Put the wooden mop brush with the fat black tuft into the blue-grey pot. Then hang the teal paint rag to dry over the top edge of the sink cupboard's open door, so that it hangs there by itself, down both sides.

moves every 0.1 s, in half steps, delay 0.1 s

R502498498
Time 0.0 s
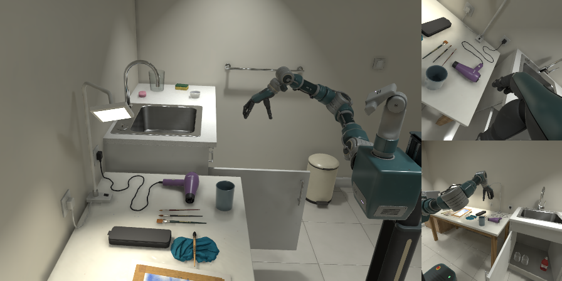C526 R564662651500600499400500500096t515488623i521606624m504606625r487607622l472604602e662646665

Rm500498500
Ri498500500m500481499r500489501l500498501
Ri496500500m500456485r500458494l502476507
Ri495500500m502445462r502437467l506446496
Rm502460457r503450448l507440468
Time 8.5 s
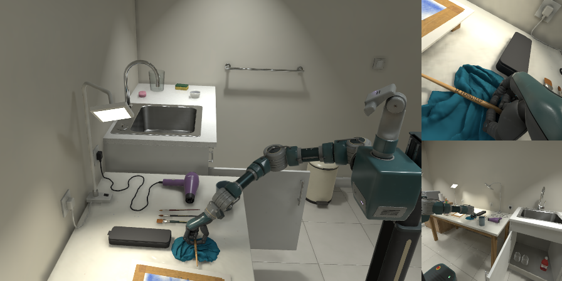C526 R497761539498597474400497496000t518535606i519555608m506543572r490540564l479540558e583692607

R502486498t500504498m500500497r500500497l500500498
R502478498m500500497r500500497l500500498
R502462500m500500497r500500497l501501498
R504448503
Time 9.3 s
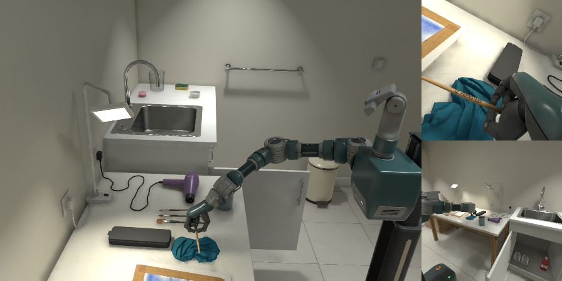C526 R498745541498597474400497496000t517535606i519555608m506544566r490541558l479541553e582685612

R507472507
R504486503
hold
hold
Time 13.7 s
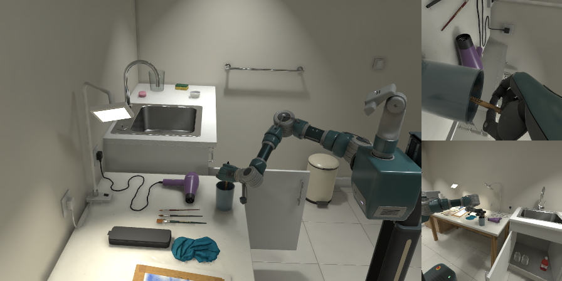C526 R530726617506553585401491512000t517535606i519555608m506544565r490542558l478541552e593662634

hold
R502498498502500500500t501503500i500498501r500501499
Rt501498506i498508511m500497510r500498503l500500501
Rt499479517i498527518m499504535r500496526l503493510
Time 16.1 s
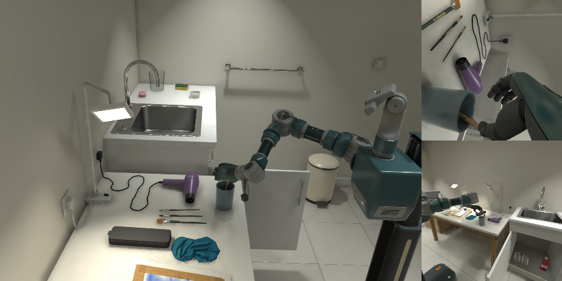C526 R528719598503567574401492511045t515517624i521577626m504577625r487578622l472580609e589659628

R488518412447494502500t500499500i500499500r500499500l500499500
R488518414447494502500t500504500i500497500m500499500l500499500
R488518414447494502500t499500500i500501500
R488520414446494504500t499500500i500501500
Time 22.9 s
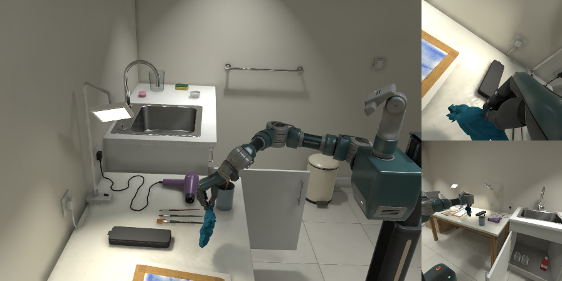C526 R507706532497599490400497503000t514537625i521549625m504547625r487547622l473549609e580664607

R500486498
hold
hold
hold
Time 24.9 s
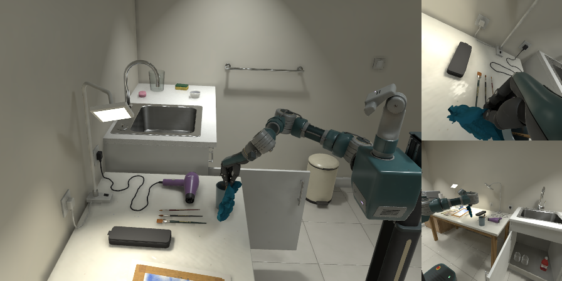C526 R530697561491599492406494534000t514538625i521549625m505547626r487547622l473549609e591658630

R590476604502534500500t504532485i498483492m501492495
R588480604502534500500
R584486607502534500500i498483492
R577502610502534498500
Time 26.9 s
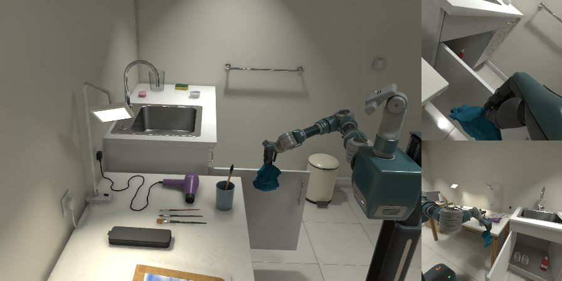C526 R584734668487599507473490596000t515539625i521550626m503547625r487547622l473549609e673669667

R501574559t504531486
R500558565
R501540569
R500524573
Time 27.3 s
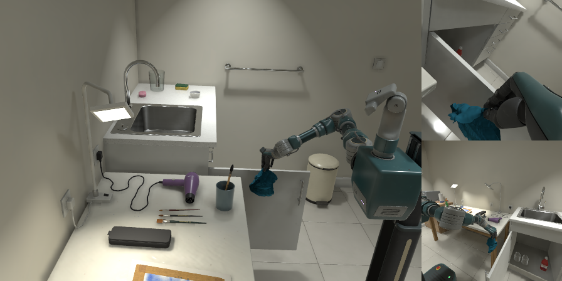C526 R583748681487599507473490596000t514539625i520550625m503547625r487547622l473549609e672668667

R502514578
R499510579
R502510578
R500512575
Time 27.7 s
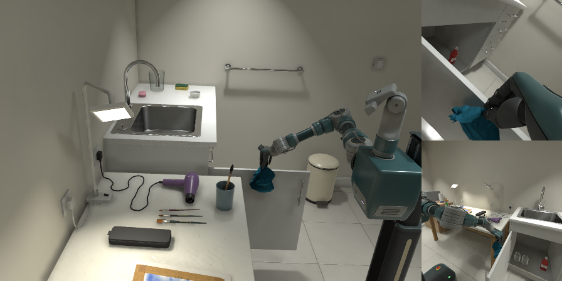C526 R583752697487599507473490596000t514539625i520550625m503547625r487547622l473549609e671668667

R501514571
R500516565t504528487i499483492m502493496
R501518559t504531486i499482492m502492496
R502524553t503527487i499483492m502493496
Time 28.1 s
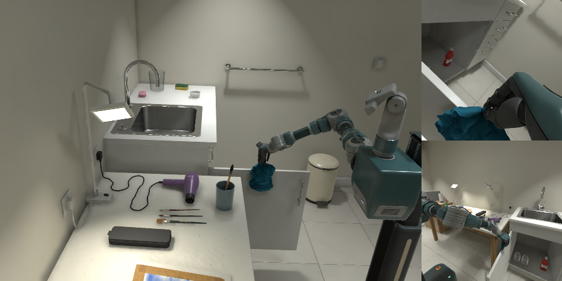C526 R583755712487599507473490596000t515540625i521550626m504547625r487547622l473549609e668668667

R502530545t502519493i499488495m501495498
R500534533t502516495i499490496
R502534523
R501526514t501516494
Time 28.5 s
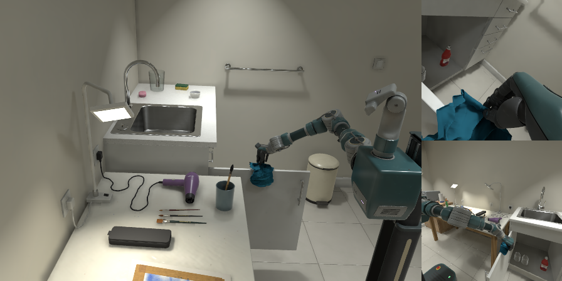C526 R583762721487599507473490596000t515539625i521550626m505548626r487547622l473549609e662670668

R500516508
R501508504
hold
R502498498
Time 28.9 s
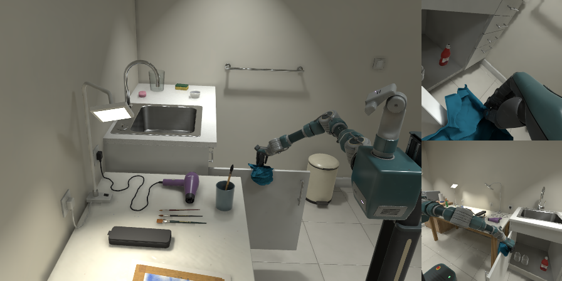C526 R583766723487599507473490596000t515539625i521550626m504547626r487547622l473549609e659672668

hold
hold
hold
hold
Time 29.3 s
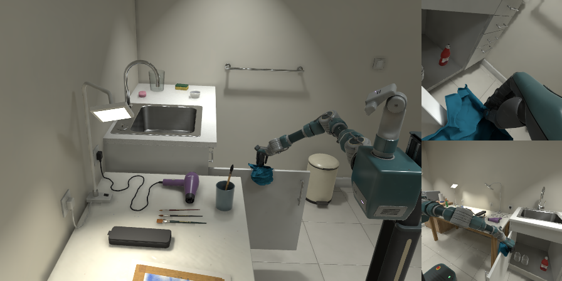C526 R583766723487599507473490596000t515539625i521550626m504547626r487547622l473549609e659672668

hold
hold
hold
hold
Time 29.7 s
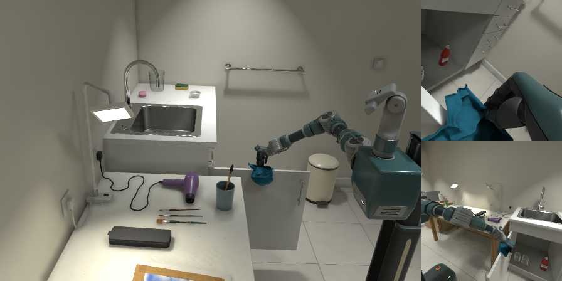C526 R583766723487599507474490596000t515539625i521550626m504547626r487547622l473549609e659672668

hold
hold
hold
Rt501514495i499491497m500497498r500501500l499501500
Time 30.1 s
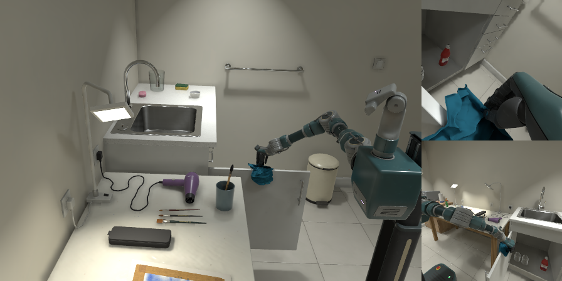C526 R583765723487599507474490596000t515539625i521550626m504547626r487547622l473549609e659672668

Rt501503498i500501500m499507500r500508500l497509501
Rt500489499i501517501m499517500r499518502l498517501
Rt501483499i500523500m500526501r499526501l500523500
Rt500482500i500520499m500518500r501518500l502516499
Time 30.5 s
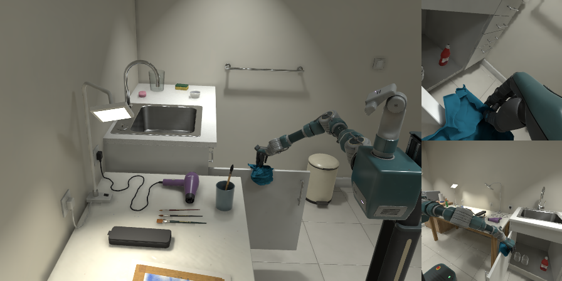C526 R583765723487599507474490596009t515534624i521558627m504559626r487560623l470562610e659672668

Rt500490500m500510499r501509498
Rl501504499
Rm500501500
hold
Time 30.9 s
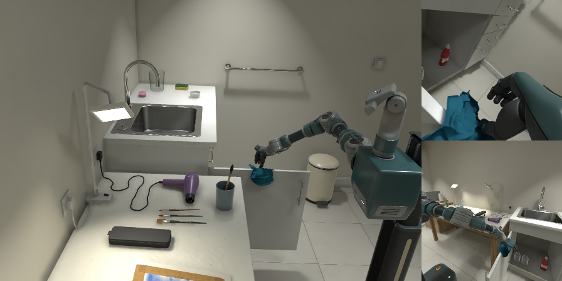C526 R583765723487599507474490596038t515521624i521573626m504573625r487573622l472575609e659672668

hold
R502496498
R502494502
R501488506
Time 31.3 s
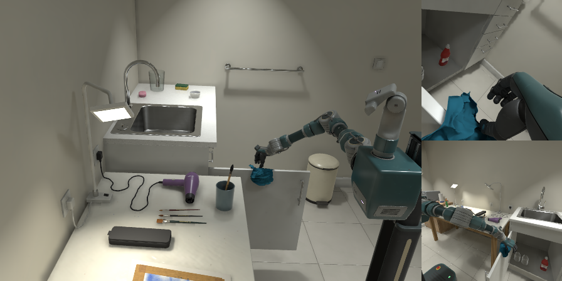C526 R583765723487599507474490596038t515520624i521573626m504573626r487573621l472576609e659672668

R502482513
R502472513
R502460511
R502446502
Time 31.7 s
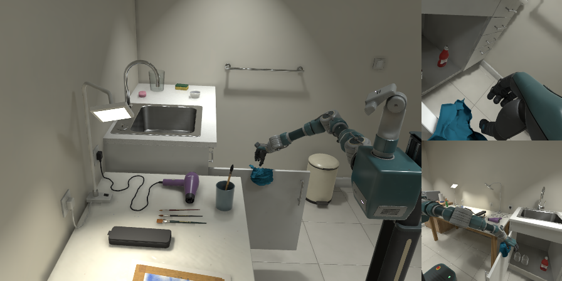C526 R583761726487599507474490596038t515520624i521573626m504573626r487573621l472576609e660671668

R504432491
R501422472
R503418452
R502418435
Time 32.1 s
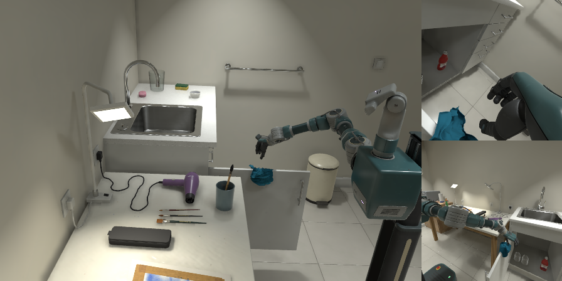C526 R583748723487599507474490596038t515520624i521573626m504573626r487573621l472576609e666668668

R502420423
R502426415e538496495
R501438407
R500452400
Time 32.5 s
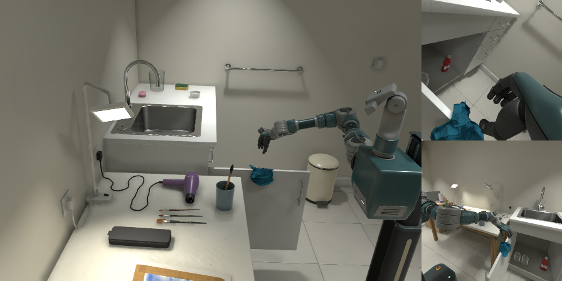C526 R583732707487599508474489596038t515520624i521573626m504573626r487573621l472576609e676666666

R502466394
R502472392
R502476394
R499480406e491508502
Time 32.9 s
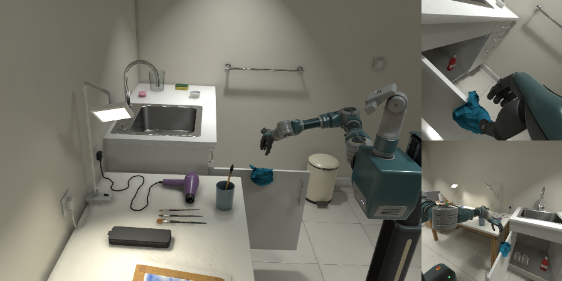C526 R584725687487599508473489596038t515520624i521573626m504573626r487573621l472576609e679665666

R499488431
R500492459
R501496482
hold
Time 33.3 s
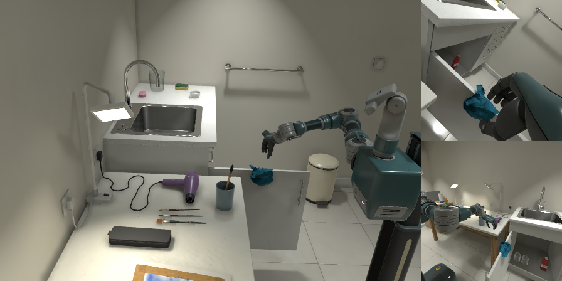C526 R583722675487599508473489596038t515520624i521573626m504573626r487573621l472576609e677666666

hold
hold
hold
hold
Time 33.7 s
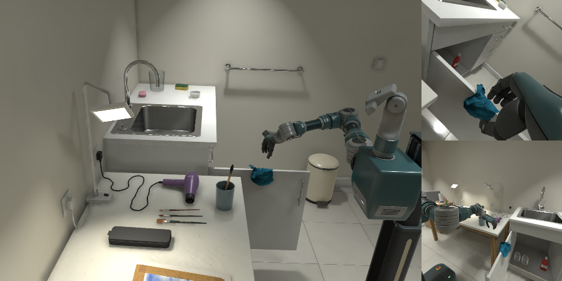C526 R583722674487599507473490596038t515520624i521573626m504573626r487573621l472576609e677666666

R500500498
hold
hold
hold
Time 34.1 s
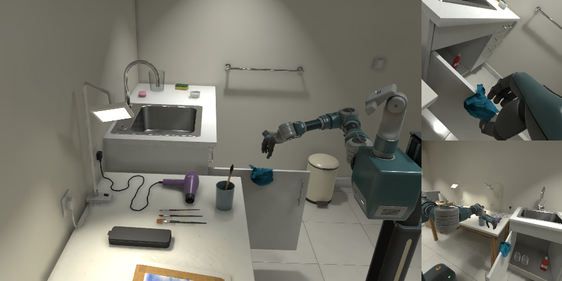C526 R583722674487599507473490596038t515520624i521573626m504573626r487573621l472576609e677666666

R501498496
hold
hold
hold
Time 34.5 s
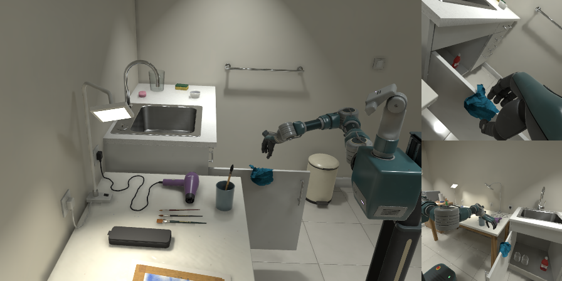C526 R583722674487599507473490596038t515520624i521573626m504573626r487573621l472576609e677666666

hold
hold
hold
hold
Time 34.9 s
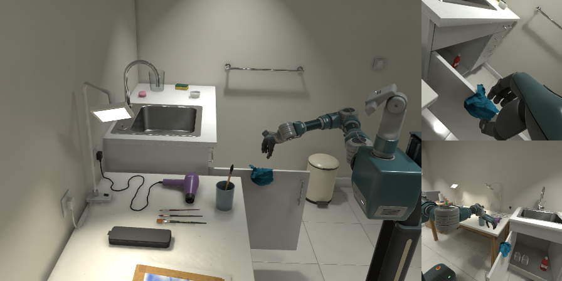C526 R583722674487599507473490596038t515520624i521573626m504573626r487573621l472576609e677666666

hold
hold
hold
hold
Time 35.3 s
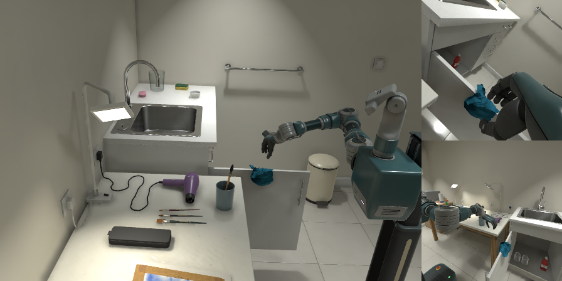C526 R583722674487599507473490596038t515520624i521573626m504573626r487573621l472576609e677666666

done
